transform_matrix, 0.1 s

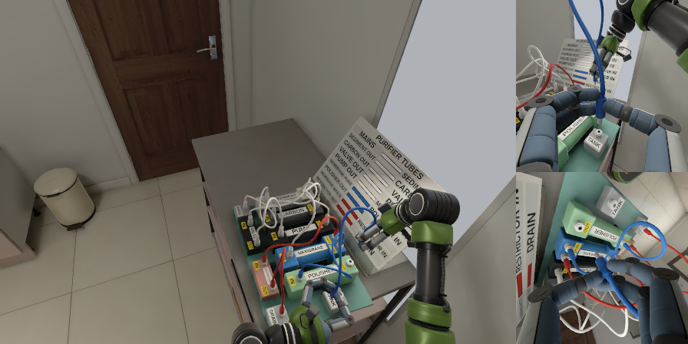R 700 -100 1057, -14 56 -82, -87 33 37, 0, tips 0 -7 126, 12 14 132, -12 -2 126. L 531 -40 1085, 88 -48 -2, -48 -88 -3, 4, tips 0 10 125, 12 -10 130, -12 -12 131. Base. Camera 195 76 1757, 70 16 -70, 23 -97 1
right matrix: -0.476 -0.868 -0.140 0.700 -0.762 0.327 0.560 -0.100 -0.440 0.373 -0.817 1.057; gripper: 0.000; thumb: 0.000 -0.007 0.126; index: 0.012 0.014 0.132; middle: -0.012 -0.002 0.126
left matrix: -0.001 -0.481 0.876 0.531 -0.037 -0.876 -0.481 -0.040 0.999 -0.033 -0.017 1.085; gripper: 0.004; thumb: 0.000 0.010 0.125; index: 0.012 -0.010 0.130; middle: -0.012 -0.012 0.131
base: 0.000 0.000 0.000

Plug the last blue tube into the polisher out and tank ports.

right matrix: -0.476 -0.868 -0.138 0.698 -0.762 0.329 0.558 -0.102 -0.439 0.371 -0.818 1.008; thumb: 0.000 0.013 0.109; index: 0.012 -0.011 0.116; middle: -0.012 -0.010 0.119
left matrix: 0.002 -0.367 0.930 0.550 -0.046 -0.929 -0.366 -0.066 0.999 -0.042 -0.019 1.024; gripper: 0.000; thumb: 0.000 -0.008 0.112; index: 0.012 0.008 0.118; middle: -0.012 0.007 0.119
